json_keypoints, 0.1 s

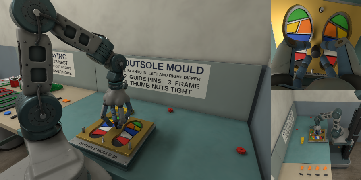R 387 31 76, 0 0 -100, -62 -79 0, 41, tips 0 -30 157, 30 0 157, 0 30 157, -30 0 157. Base. Camera -138 -315 450, 84 42 -34, 44 -90 0
{"arm": {"points": [387.0, 31.1, 196.2, 406.0, 54.6, 76.2, 368.4, 6.9, 76.3], "thumb": [0.0, -30.0, 156.6], "index": [30.0, 0.0, 156.6], "middle": [0.0, 29.7, 156.5], "ring": [-29.8, 0.0, 157.0]}, "base": [0.0, 0.0, 0.000]}

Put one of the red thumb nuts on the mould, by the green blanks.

{"arm": {"points": [388.6, 30.7, 211.0, 408.1, 55.3, 90.9, 369.3, 5.6, 91.0], "thumb": [0.0, -31.0, 157.2], "index": [30.7, 0.0, 156.8], "middle": [0.0, 30.8, 156.9], "ring": [-31.1, 0.0, 157.4]}, "base": [0.1, 0.0, 0.000]}
